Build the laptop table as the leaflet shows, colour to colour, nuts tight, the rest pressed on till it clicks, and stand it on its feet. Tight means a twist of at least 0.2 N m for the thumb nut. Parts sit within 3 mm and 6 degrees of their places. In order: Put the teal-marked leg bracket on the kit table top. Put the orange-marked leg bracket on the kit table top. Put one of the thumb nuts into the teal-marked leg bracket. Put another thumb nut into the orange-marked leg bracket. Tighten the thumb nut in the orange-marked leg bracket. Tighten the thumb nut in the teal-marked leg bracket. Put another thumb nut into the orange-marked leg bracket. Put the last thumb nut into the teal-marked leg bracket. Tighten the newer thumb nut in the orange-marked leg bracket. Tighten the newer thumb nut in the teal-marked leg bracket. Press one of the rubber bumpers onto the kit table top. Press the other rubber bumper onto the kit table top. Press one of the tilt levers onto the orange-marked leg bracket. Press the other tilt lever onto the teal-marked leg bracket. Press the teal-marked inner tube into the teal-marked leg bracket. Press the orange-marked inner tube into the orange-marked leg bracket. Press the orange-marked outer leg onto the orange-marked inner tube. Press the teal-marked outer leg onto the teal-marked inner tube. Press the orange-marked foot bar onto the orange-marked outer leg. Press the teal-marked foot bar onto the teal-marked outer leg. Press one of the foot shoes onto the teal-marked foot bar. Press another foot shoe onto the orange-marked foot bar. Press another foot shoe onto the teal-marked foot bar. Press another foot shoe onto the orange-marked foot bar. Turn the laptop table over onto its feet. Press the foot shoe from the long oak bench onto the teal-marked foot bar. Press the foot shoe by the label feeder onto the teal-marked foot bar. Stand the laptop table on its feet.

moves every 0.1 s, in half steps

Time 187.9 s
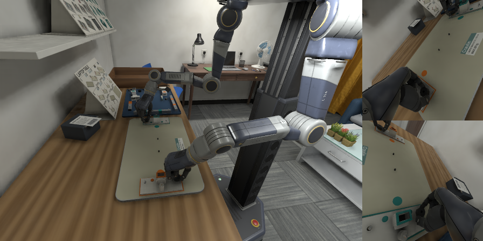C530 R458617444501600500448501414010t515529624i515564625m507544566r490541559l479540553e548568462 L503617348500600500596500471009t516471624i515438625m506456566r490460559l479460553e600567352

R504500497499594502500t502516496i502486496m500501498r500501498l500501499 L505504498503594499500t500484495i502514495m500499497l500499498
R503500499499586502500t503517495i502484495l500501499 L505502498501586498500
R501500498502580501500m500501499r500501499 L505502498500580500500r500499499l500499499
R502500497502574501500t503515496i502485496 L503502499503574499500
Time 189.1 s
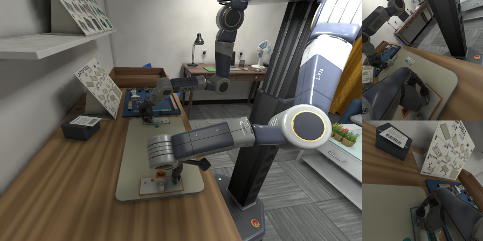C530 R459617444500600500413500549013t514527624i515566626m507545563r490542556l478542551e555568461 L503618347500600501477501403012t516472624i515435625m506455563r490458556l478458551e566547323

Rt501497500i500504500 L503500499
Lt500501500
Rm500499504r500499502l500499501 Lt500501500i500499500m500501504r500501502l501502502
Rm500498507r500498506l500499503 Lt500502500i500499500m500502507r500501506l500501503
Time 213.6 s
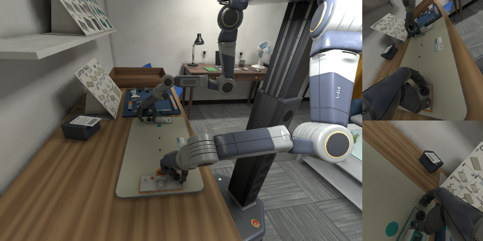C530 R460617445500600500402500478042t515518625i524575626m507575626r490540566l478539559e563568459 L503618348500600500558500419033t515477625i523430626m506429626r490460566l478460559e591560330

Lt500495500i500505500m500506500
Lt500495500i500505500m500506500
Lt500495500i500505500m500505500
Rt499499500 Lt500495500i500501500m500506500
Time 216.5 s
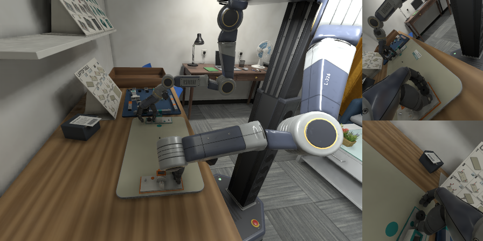C530 R460617445500600500402500478042t515518624i524575626m507575626r490540566l478539559e563568459 L503618348500600501499501400029t523474624i524429626m504432625r490459557l478459552e572550322

Lt493509500i500493499m502489500r500501505l500502505
Lm502495500l500501503
Lt497502500r500500502l500500502
R507498504 L503496504t498501500i500501500m500501500r500500502l501500502
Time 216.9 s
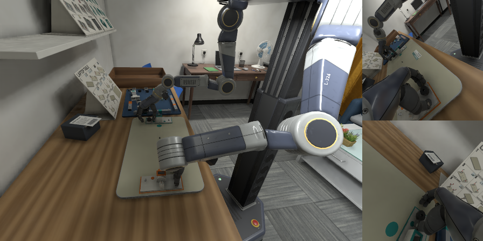C530 R460617445500600500402500478042t515518624i524575626m507575626r490540566l478539559e563568459 L503617348500600501499501400043t516481624i524424625m506424625r490459562l478461556e572550322

R516494509 L505494503i500501500r500500502
R517486510t500499500 L505486503r500500502l500500502
R513476505500500500500 L505474503r500500502l500500502
R506462501t500496500 L504462500r500500502e504490484
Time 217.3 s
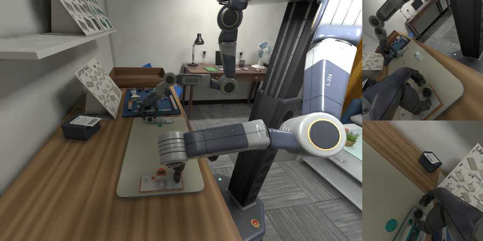C530 R463614447500600500402500478041t515519624i524575626m507575626r490540566l478539559e565568458 L503613349500600501499501400042t515482624i524425625m506425625r490459565l478461559e574550321

R502448501t500498500 L503450499
R500454500 L502456501l500500501
R499478502 L502478501
hold
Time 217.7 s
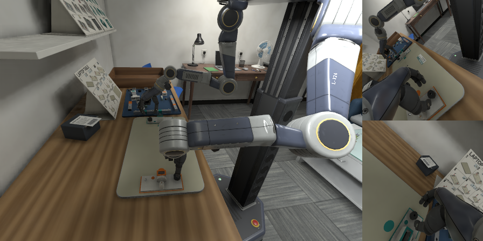C530 R463606447500600500402500478042t514518624i524575626m507575626r490540566l478539559e564568458 L503606348500600501499501400042t515482624i524425625m506425625r490459566l478461560e575549319

hold
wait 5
Lt500501500i500498500
Lt499507502i498491502m499509497
Lt500518501i496483501m499524480
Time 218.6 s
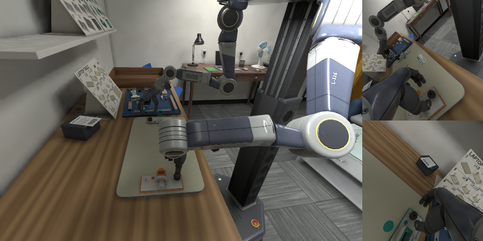C530 R463606447500600500402500478042t514518624i524575626m507575626r490540566l478539559e564568458 L503606349500600501499501400045t515484625i523421626m506427624r490459566l478461560e575549319

Lt500525499i495476499m500530459
Lt500522497i494480497m501520460
Li495488497
Lm501502491
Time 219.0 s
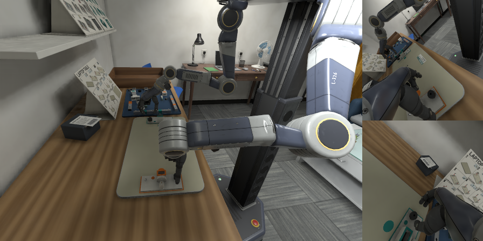C530 R463606447500600500402500478042t514518624i524575626m507575626r490540566l478539559e564568458 L503606349500600501499501400069t515510623i516396624m506457580r490459566l478461560e575549319

Lm500500495
Lm500499496
hold
Lt500498501i500501500
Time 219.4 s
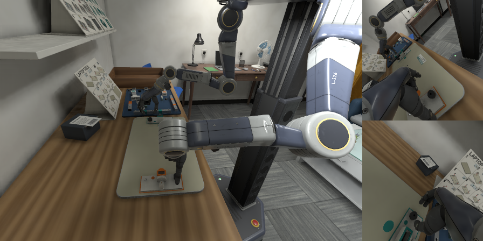C530 R463606447500600500402500478042t514518624i524575626m507575626r490540566l478539559e564568458 L503606349500600501499501400072t515512623i515395624m506456575r490459566l478461560e575549319

R501468503 L480490519497498501500t500486502i500509502
R501420503 L446476548497494501500t500484501i500512501
R499390502 L425474566500492500500i500515501
R499386502 L420484570500492500500t500491499i500512500
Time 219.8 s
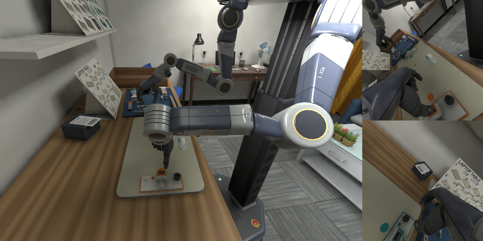C530 R463588447499600500402499478042t514518624i524575626m507575626r490540566l478539559e560568459 L491602359501600500503500400048t515496624i515410625m506456574r490459566l478461560e565546321

R502384501 L441492552t500487500i500512500
R503384499 L477496524t500485500i500512500
R503392499e412492522 L498498503501498503500t500487500i500512500
R505408498 Lt500499500i500503500
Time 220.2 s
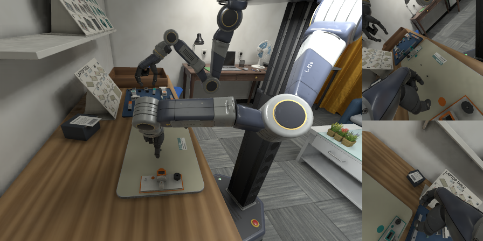C530 R462564447499600500402499478042t514518624i524575626m507575626r490540566l478539559e544568463 L485602364500600500505500400025t515480624i515425626m506456574r490459566l478461560e557543325

R504440500 Lt501491498i501511498m500500498r500500498l501499498
R502474501 Lt500498500i500504500m499500500r500500501l501500500
Lm500500501
Lt500494499i500507499m500500499r499500500l500501500
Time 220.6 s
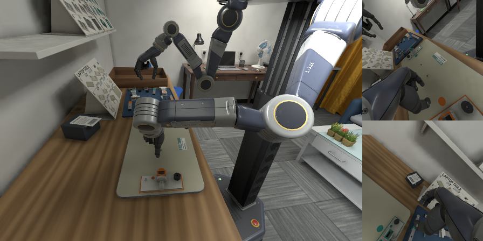C530 R463559447500600500402500478042t514518624i524575626m507575626r490540566l478539559e536566464 L485602364500600500505500400020t515478624i515429625m506457574r490460566l479461559e558544325

R503500499 Lt500501500i499500500m501500500r499500500l500500501
Lt500501500
Lt500503501m500500501r500500501
R501500498 L503498499i500498500
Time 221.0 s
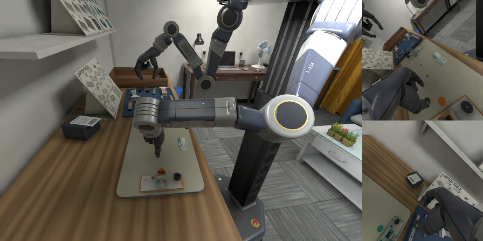C530 R463559447500600500402500478042t514518624i524575626m507575626r490540566l478539559e536566464 L485602364500600500505500400020t515477624i515429625m507457574r490460566l479461560e558544325

hold
R503498499 Ll500500499
L503500499
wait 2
B500496499
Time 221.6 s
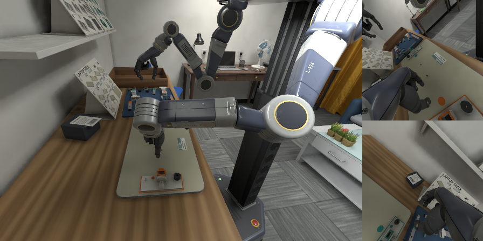C530 R463559447500600500402500478042t514518624i524575626m507575626r490540566l478539559e536566464 L485602364500600500505500400020t515477624i515429625m506457574r490460566l478461559e558544325

B499491498
L501498503 B498485497
B497479495
B497473494
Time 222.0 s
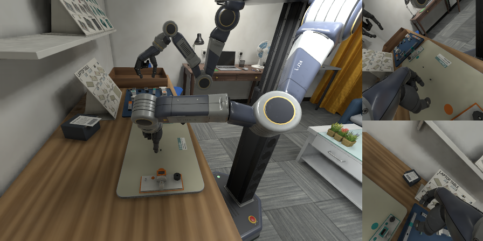C530 R461559453500600501402500479042t514518624i524575626m507575626r490540566l478539559e535566471 L483602370500600500504500400020t515477624i515429625m506457574r490460566l478461559e555544331

B496468493
B495463492
B494458491
B494454490
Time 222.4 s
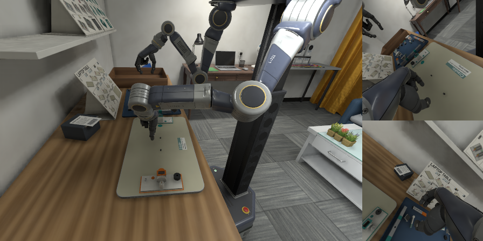C530 R457559476500600500402500482042t514518624i524575626m507575626r490540566l478539559e531566488 L476602392500600500501500400020t515477624i515429625m506457574r490460566l478461559e548544348

B494450489
B493446488
B493442488
B492440487
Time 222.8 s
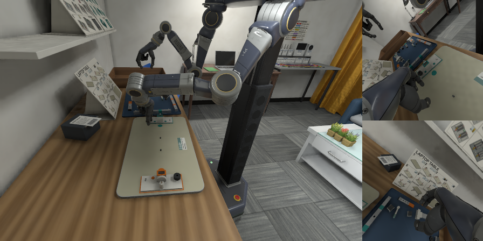C530 R452559501500600500401500485042t514518624i524575626m507575626r490540566l478539559e526566514 L468602416500600500498500400020t515477624i515429625m506457574r490460566l478461559e538544373

B492438486
B491436486
B491435486
B491434486
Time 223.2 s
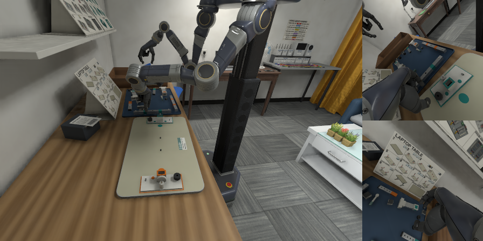C530 R447559539500600500401500490042t514518624i524575626m507575626r490540566l478539559e522566544 L459602454500600500493500400020t515477624i515429625m506457574r490460566l478461559e528544403

B492434486
B492434486
B491435486
B491437486
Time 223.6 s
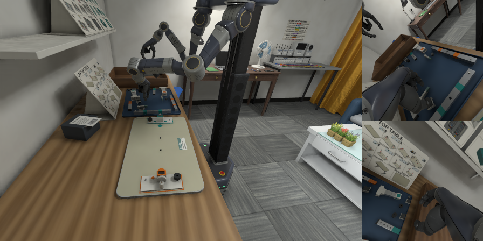C530 R443559574500600500400500494042t514518624i524575626m507575626r490540566l478539559e519566576 L452602489500600500489500401020t515477624i515429625m506457574r490460566l478461559e518544435

B492439486
B493442487
B493445488
B493448489
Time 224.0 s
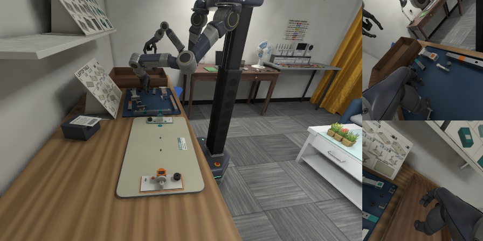C530 R442559605500600500400500498042t514518624i524575626m507575626r490540566l478539559e518566604 L447602519500600500485500401020t515477624i515429625m506457574r490460566l478461559e511544463

B494451490
B494455490
B495460491
B495466493
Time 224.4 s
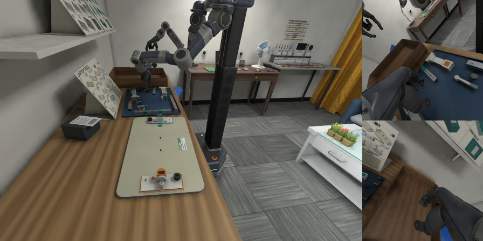C530 R442559628500600500400500501042t514518624i524575626m507575626r490540566l478539559e517566626 L444602542500600499482499402020t515477624i515429625m506457574r490460566l478461559e507544485

B496471494
B497476495
B498482496
B499488497
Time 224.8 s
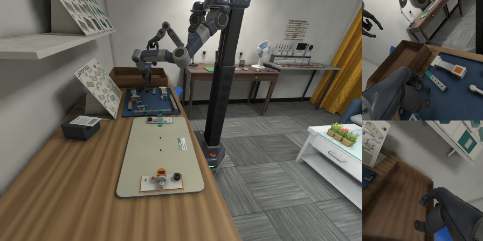C530 R442559640500600500400500502042t514518624i524575626m507575626r490540566l478539559e518566638 L443602554500600500480500402020t515477624i515429625m506457574r490460566l478461559e505544497

B499494498
hold
hold
hold
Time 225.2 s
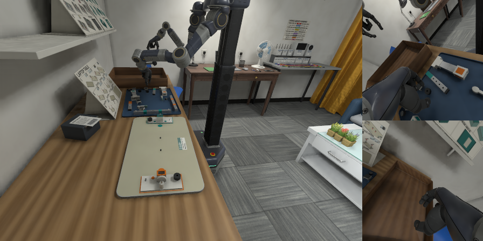C530 R442559640500600500400500503042t514518624i524575626m507575626r490540566l478539559e518566640 L443602554500600500480500402020t515477624i515429625m506457574r490460566l478461559e504544499

hold
hold
L489514533500498500500
L478530556500496500500
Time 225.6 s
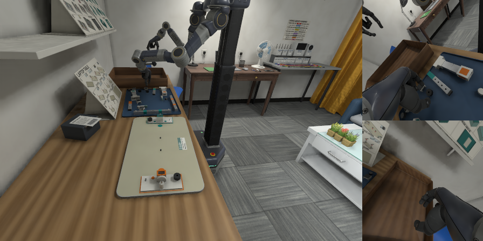C530 R442559640500600500400500503042t514518624i524575626m507575626r490540566l478539559e518566639 L442604559500600500481500402020t515477624i515429625m506457574r490460566l478461559e503543501

L485540540
L497538514
L503524499
L504506497
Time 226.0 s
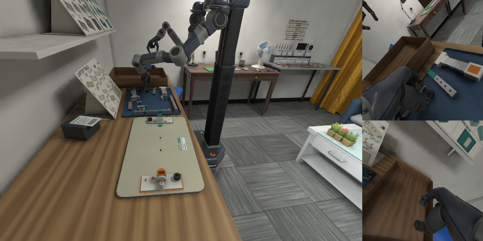C530 R442559641500600500400500503042t514518624i524575626m507575626r490540566l478539559e518566639 L440611563500600500482500402020t515477624i515429625m506457574r490460566l478461559e500543508

hold
hold
hold
hold
Rt500497501i499505501m499496498
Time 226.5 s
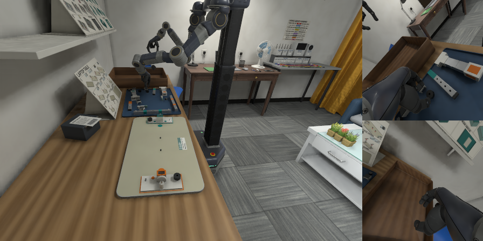C530 R442559641500600500400500503042t514518624i524575626m507575625r490540566l478539559e518566639 L440611563500600500482500402020t515477624i515429625m506457574r490460566l478461559e500543508

Rt500488502i497515502m499482487
Rt500478501i495524500m499470468
Rt501476498i495522497m500476459
Rt501483496i495514496m501489466
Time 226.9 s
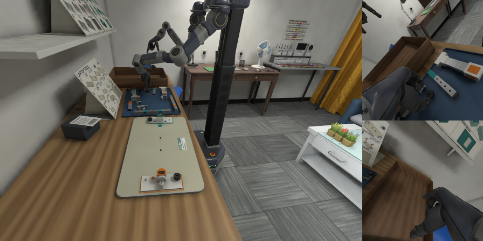C530 R442559641500600500400500503063t515494625i518601626m505544586r490540566l478539559e518566639 L440611563500600500482500402020t515477624i515429625m506457574r490460566l478461559e500543508

Rm501498485
Rt500496499i498505498m500499494
Rm500500497
Rm500500497
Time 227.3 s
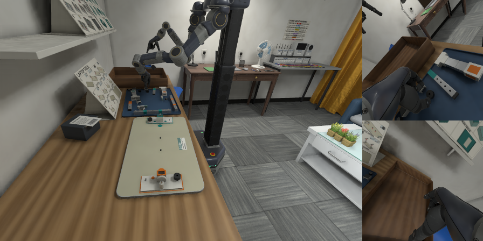C530 R442559641500600500400500503070t515487623i515602625m506544575r490540566l478539559e518566639 L440611563500600500482500402020t515477624i515429625m506457574r490460566l478461559e500543508

hold
L503504499500496500500
L503516499500484500500
L501524498500478500500
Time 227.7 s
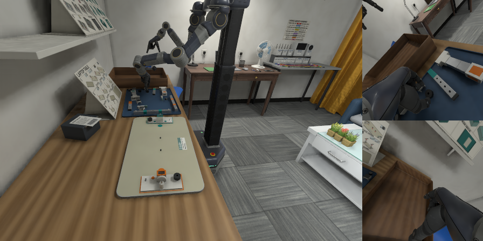C530 R442559641500600500400500503070t515488623i515603625m506544574r490540566l478539559e518566639 L440613563500600500490500401020t515477624i515429625m506457574r490460566l478461559e501545507

L503524499500484500500
L503524499
L503526499502498501500
L502524501t500495500i500504500
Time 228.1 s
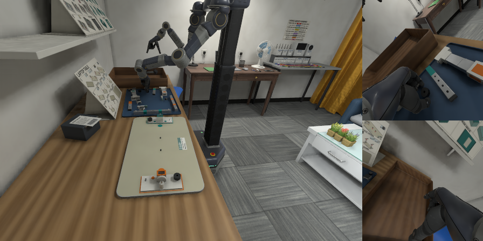C530 R442559641500600500400500503070t515488623i515603625m506544574r490540566l478539559e518566639 L440619562500600500495500400020t515477624i515429625m506457574r490460566l478461559e503547509

L503514499
Lt500495500i500504500
L503498499t500496500i500505500
Lt500496500
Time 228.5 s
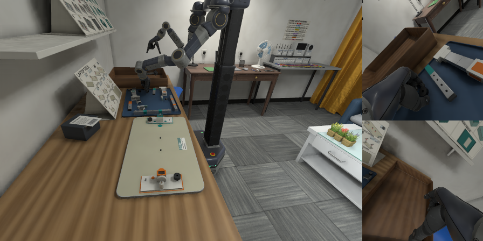C530 R442559640500600500400500503070t515488623i515603625m506544574r490540566l478539559e518566639 L440621562500600500495500400012t515472624i515434626m506457574r490460566l478461559e503547509

Lt500499500i500502500
Lt500496499i500504499r500500499
Lt501490497i502510497m500500497r500500497l501499498
Lt501485495i502515495
Lm500500497r500500497l501500497
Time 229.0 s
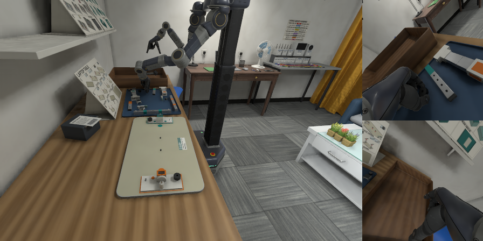C530 R442559641500600500400500503070t515488623i515603625m506544574r490540566l478539559e518566639 L440621563500600500495500400009t515470624i515436625m507456571r490460564l479460557e503547510

R500496484500492500500t500505502i500494501 L503490499t501485496i502515496m500500497r500500497l501500498
R488492439500470500500t500512502i500488501 L503466499m500500497l500500498
R478492399500450500500t500512501 L505446496m500500497r500500497l500500498e501490473
R476498382500442500500t500511500i500495498 L505444487m500500497l500500498e504490468
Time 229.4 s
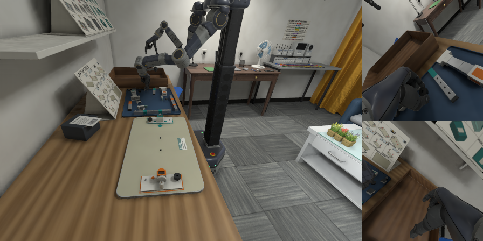C530 R439558628500600500402500481054t515498626i515591626m506544574r490540566l478539559e514565640 L440614562500600500495500400009t515469624i516436625m507456568r490460561l479460555e504546506

R476508379500442500500i500493499 L513454468m500500497r500499497l500499498
R475522381499444502500t500506499i500489500 L527476439
R475536383499448502500t500510500i500487500 L537494413t502484495i502516495m500500497r500499497l500499498
R480548388499450502500t500511500i500488500 L540498403
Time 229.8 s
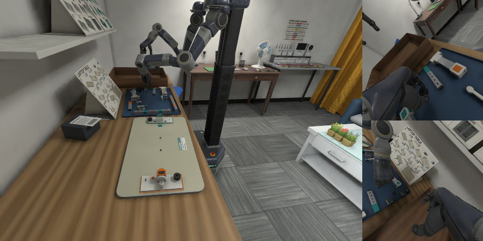C530 R433564599500600501421501438036t515510625i515577625m506544574r490540566l478539559e506563639 L446608547499600501495500400008t515469624i515436625m507456564r490459557l478459552e511548497

R480562395497452501500t500510500i500495500 L541498406m500499498r500499498l500499498e548508458
R480574404497454501500t500509500i500496500 L537500417e540504465
R480584411499458502500t500499500 L527500435e529502477
R483594420499462502500t500503499i500491499m500500499r500500499l501500499 L514500467
